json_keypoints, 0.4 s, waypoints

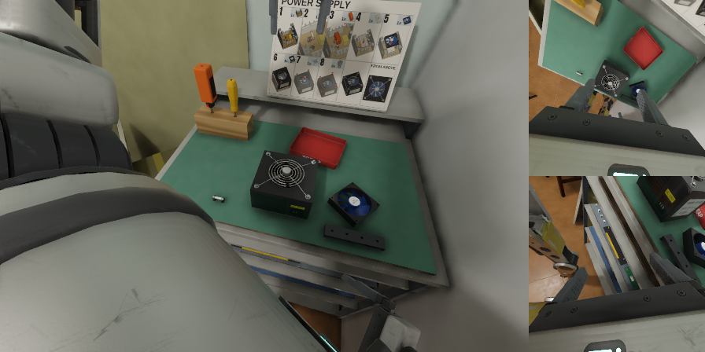R 231 -13 29, 16 76 -63, 86 21 47, 110. L 465 325 383, 0 0 -100, 70 -71 0, 75. Base. Head 44 51. Camera 95 53 506, 45 44 -78, 69 -72 0
{"right": {"points": [211.3, -103.8, 104.5, 174.8, -26.3, -1.7, 286.5, 0.6, 59.1]}, "left": {"points": [464.8, 324.2, 503.5, 498.3, 290.7, 383.4, 431.7, 358.4, 383.5]}, "base": [0.0, 0.0, 0.000], "head": [0.766, 0.889]}

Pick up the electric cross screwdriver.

{"right": {"points": [211.5, -103.7, 104.6, 175.0, -26.2, -1.6, 286.7, 0.7, 59.3]}, "left": {"points": [450.9, 414.3, 424.1, 495.7, 397.8, 304.2, 406.6, 430.9, 304.0]}, "base": [-0.1, 0.0, 0.000], "head": [0.764, 0.888]}
